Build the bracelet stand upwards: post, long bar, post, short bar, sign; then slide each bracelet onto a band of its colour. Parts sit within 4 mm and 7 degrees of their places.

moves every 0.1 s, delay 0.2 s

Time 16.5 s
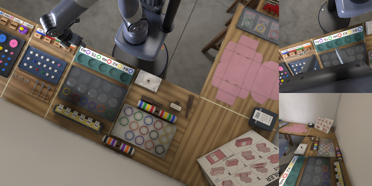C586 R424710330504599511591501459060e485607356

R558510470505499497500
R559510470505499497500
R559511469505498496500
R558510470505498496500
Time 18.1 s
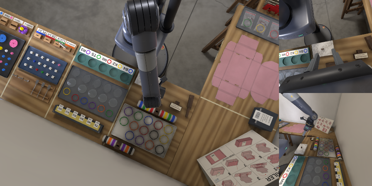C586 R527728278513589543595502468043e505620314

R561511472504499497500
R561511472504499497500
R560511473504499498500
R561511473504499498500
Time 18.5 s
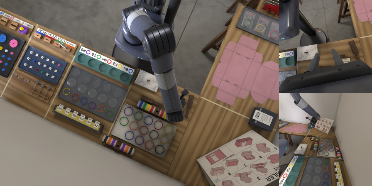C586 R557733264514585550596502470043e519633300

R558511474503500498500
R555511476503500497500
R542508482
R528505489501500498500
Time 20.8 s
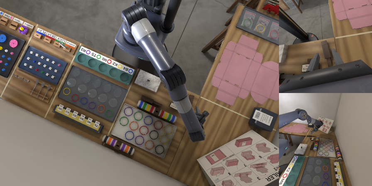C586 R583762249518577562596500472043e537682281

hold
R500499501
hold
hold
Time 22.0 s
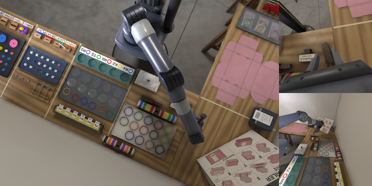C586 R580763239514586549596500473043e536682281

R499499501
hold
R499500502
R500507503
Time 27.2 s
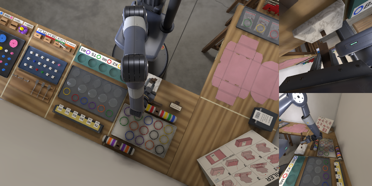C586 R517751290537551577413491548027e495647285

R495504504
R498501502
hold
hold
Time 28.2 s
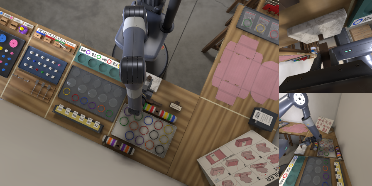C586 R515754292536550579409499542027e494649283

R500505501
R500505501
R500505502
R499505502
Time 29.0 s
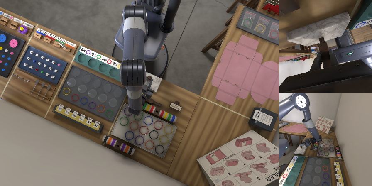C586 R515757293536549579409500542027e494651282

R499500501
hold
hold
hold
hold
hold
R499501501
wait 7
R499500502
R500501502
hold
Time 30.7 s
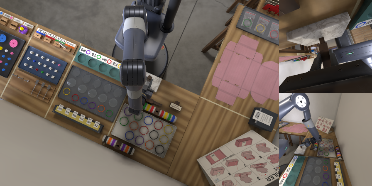C586 R515757293536550579409500542027e494651282

R501501501
R501501500
hold
R501501499
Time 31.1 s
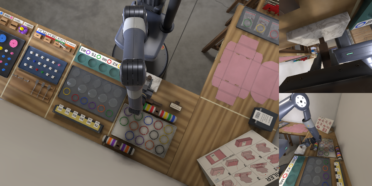C586 R515757293536549579409500542027e494651282

R500501499
R499501500
R498501500
R497501500
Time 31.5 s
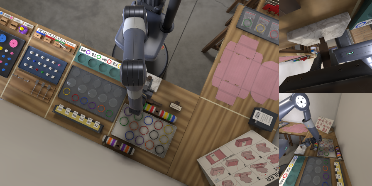C586 R515757292536549579409500542027e494652282

R497501501
R499500502
hold
R500500502
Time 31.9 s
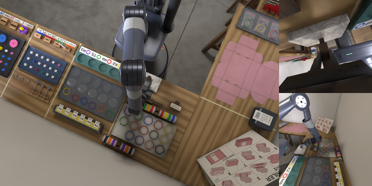C586 R514757292536550579409500542027e494651282

R500501501
hold
R500502502
R500502502
R500502501
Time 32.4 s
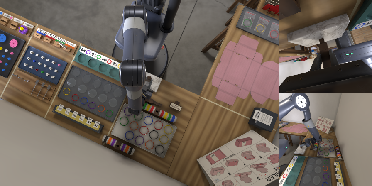C586 R514757292536550579409500542027e494652282

hold
hold
hold
R499500501499500500500
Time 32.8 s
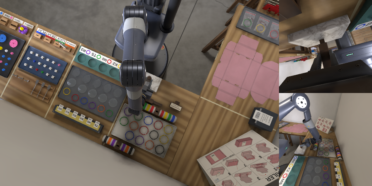C586 R514758292536550579409500542027e494652281

R499501501
R499502501
hold
R500501501
R500501501
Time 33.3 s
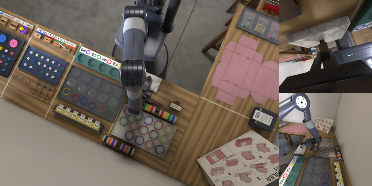C586 R514759292536550578409500542027e494652281

R500501501
R499501501499500501500
R499501501
R499501501
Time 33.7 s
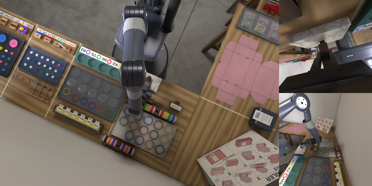C586 R514760292536551578409500542027e494653281

R499501501
R499501501
R499501501
R500501501
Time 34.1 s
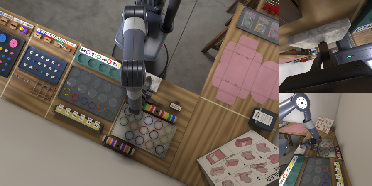C586 R514760292536551578409500542027e494653281

R500501501
R499501501
R499501501
hold
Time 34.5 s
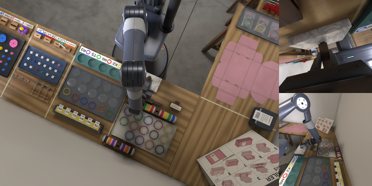C586 R514761292536551578409500542027e494653281

R499501501
R500501501
R500501501
R499501501
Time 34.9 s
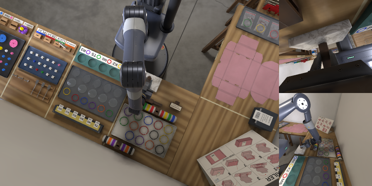C586 R514762292536551578409500542027e494654280

R499501501
R499501501
R500501501
R500502501
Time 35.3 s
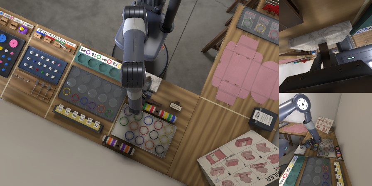C586 R514762292536551578409500542027e494654280

hold
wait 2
R500501501499499500500
R500501501500499500500
R500501501500500500500
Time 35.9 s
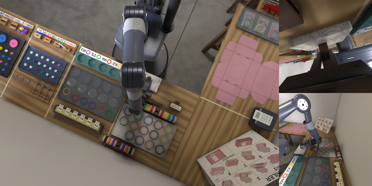C586 R514762292536551578409500542027e494655280

R500499501
hold
hold
hold
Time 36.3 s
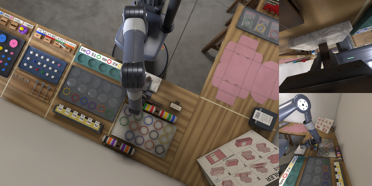C586 R514762292536551578409500541027e494655280

hold
R499500501500500500517
hold
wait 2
R499497498
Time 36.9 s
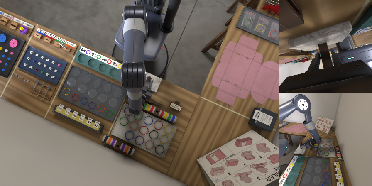C586 R514762292536551579409500541044e494655280

R495492490
R492488482499501501500
R494488478498504503500
R498490476497509507517
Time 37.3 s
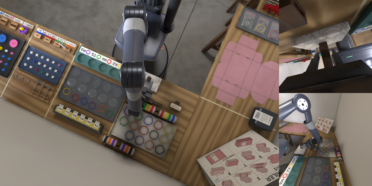C586 R512759286536552578409499543044e493654280

R504493476496515512500
R508495476495519515500
R511497476494521517500
R511498477494521517500
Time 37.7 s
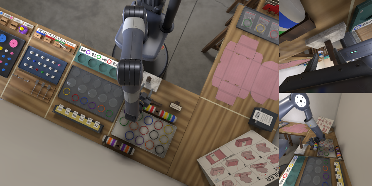C586 R514756276541562567421488560061e492649283

R510498476493521517500
R509498477493521517500
R510497477493521517500
R509498477494521517500
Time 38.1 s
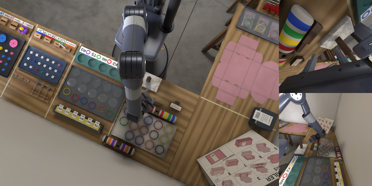C586 R518755266541578547449477583061e494642288

R509498477494521517500
R508498478493521516500
R508498479492522516500
R507499479492522516500
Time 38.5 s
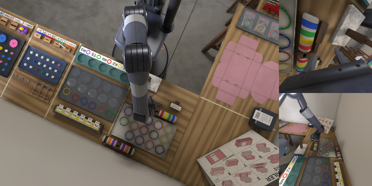C586 R522755255531591527484477596061e500636293

R507499479492522516500
R507499479493522516500
R506500481493521515500
R505502484493518513500
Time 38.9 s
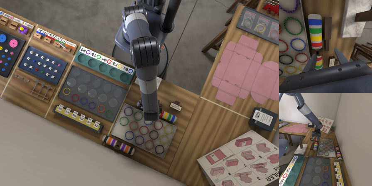C586 R526754245514599509520488597061e507634296

R504506489495513509500
R502508494497508505500
hold
R499500500
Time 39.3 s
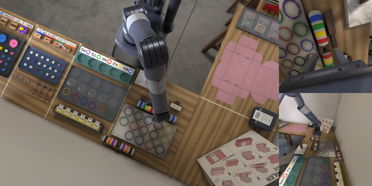C586 R528757240501600500541499591061e512636295

hold
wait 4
R499500502
hold
hold
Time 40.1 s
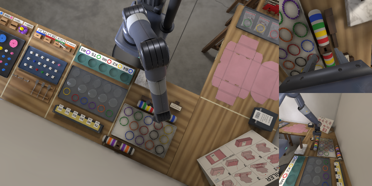C586 R527757240501600500541500591061e512636295

R500507500500501500500
R499515499
R499520500500501501500
R499519501
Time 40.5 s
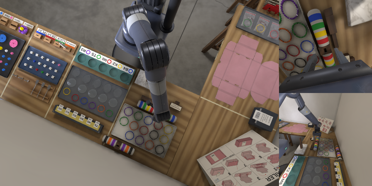C586 R527761240500600500542500591061e513638293

R500517501
R500514501
R500508501
hold
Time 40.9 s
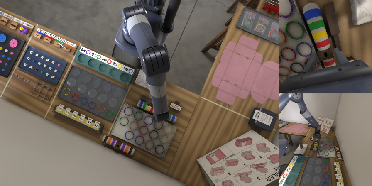C586 R527768239500600500542500591061e514643290

R499500501
R499500501500500500460
R499499501500500500460
R500499501500500499460
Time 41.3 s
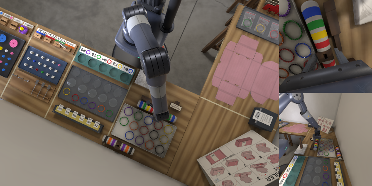C586 R527769240500600500542500591060e514644289

R500499501500500499460
R499499501500500500490
R499499501500500500490
R500499501500500500490
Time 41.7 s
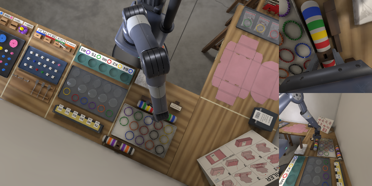C586 R527769240500600500542500591046e514644289

hold
hold
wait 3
R500490501
R499480501
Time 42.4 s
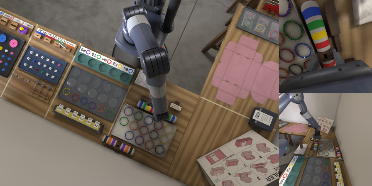C586 R527769240500600500542500591046e514644289

R497471504
R495466508
R488461518
R481458528
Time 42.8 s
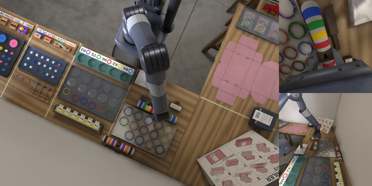C586 R527760241500600500542500591046e512636295

R477457534
R477458536501500500500
R477459536
R477459536
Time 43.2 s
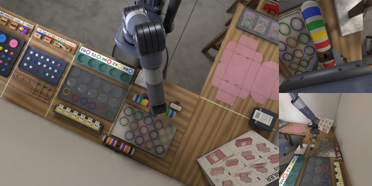C586 R519742253500600500542500591046e505621312

R477461535
R479465531
R485474523
R490483515
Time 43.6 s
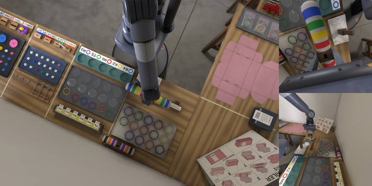C586 R509725268500600500542500591046e498610333

R495491507
hold
hold
R499500501
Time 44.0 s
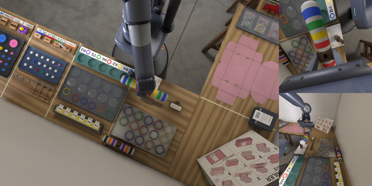C586 R506719273500600501542499591046e497609339

hold
R501500505
R505501513
R510503524
